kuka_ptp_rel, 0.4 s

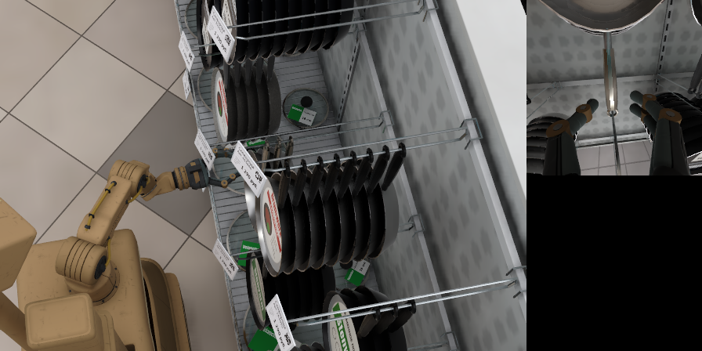R joints 31 95 75 -157 101 50, 335 -376 624, 10 -100 0, 100 10 0, 40, tips 0 -28 122, 10 27 123, -10 27 123. Torso joints 233. Camera -519 -236 2524, 39 -10 -92, -19 -98 3

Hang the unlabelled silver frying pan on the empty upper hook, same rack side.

PTP_REL {A1 7.78, A2 3.41, A3 -13.03, A4 -2.00, A5 -10.33, A6 -1.69}
GRIP(40.4)
